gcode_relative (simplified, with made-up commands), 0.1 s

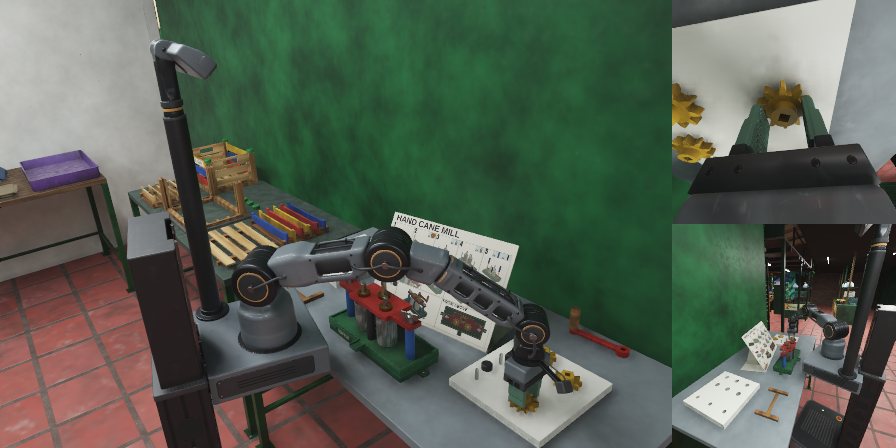R 566 -332 52, -1 1 -100, -95 -31 1, 42. Base. Camera -99 -1101 918, 28 87 -40, 94 -33 -7

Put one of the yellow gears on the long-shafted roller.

G91 G1 X-0.1 Y-0.1 Z-0.6 A0.0 B0.0 C0.0 S16.3
